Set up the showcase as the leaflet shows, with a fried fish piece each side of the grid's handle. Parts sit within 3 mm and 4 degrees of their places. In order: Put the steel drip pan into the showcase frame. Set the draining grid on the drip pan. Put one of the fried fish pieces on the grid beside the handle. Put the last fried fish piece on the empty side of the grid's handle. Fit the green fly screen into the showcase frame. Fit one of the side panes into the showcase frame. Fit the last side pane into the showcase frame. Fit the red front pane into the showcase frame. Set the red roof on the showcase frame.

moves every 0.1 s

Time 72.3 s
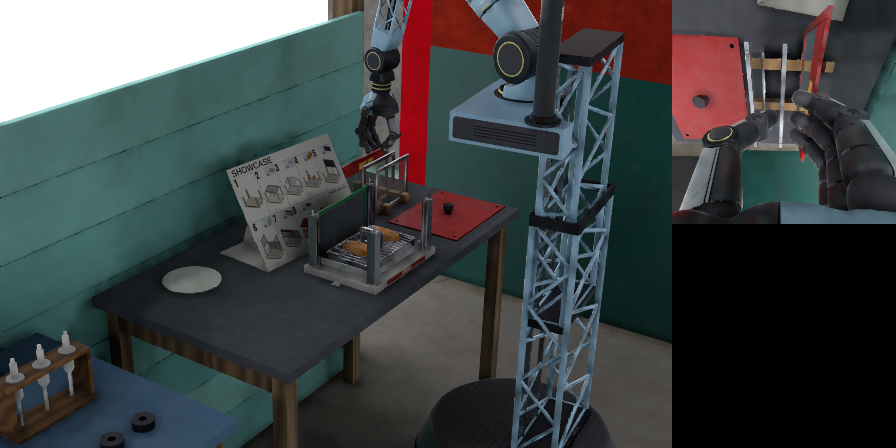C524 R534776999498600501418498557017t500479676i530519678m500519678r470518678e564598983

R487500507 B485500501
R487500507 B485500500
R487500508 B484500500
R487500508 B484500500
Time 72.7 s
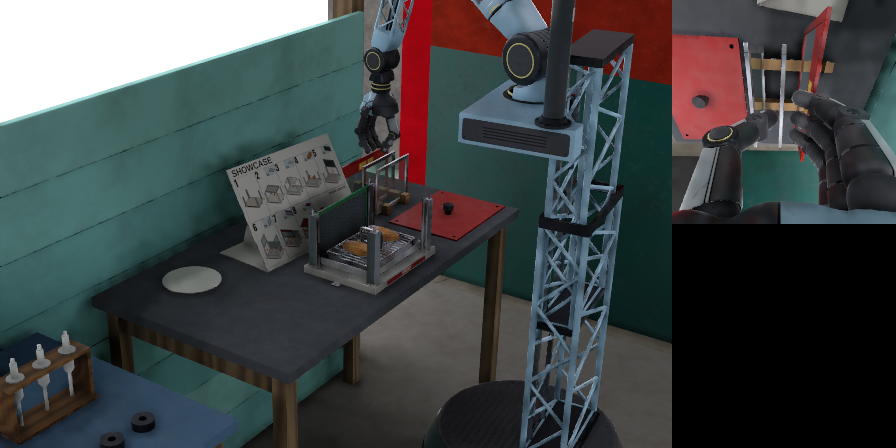C524 R533776999498600501418498557017t500479676i530519678m500519678r470518678e568600980

R486499508 B484500500
R486499507 B485500500
R487500507 B485500500
R489501507 B486500500
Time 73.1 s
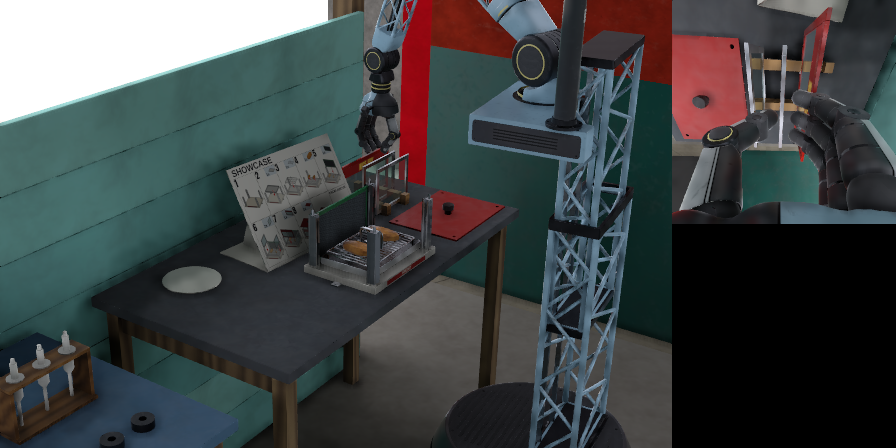C524 R533775999498600501418498557017t500479676i530519678m500519678r470518678e571602977

R490500506 B488500500
R491500505 B490500500
R492500505 B491500500
R494500504 B493500500
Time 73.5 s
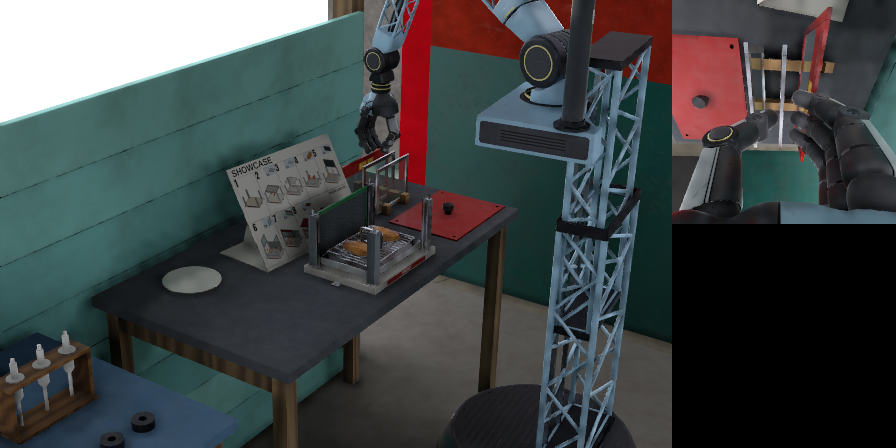C524 R533776999498600501418498557017t500479676i530519678m500519678r470518678e574603975

R497499502 B495500500
R498500501
hold
hold
